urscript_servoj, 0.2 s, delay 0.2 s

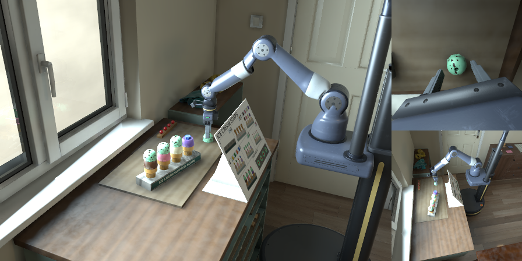R joints -1 64 64 0 51 -14, 622 7 58, 0 0 -100, 26 -97 0, 67. Torso joints 575. Base. Camera 26 1608 900, 34 -83 -44, -92 -39 2
servoj([-0.0117, 1.1245, 1.1183, -0.0001, 0.8951, -0.2519])
rq_move(99)
set_torso([0.575])
set_base([0.000, 0.000, 0.0000])

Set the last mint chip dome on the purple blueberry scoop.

servoj([-0.0121, 1.1841, 1.1012, -0.0001, 0.8510, -0.2512])
